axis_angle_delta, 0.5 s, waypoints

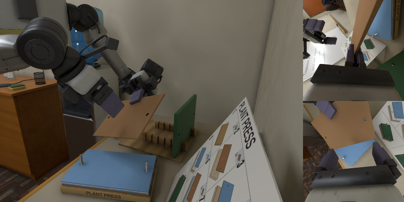R 560 45 245, -3 62 -78, 100 2 -2, 94. L 499 188 199, 50 -76 -41, 23 57 -79, 4. Base. Camera 959 -150 392, -72 62 -32, 65 76 0

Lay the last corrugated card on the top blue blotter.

right position: 0.0 0.0 0.0
left position: 0.4 -5.8 -6.4; rotation: -0.72 0.15 0.68 35.2; gripper: 0.0
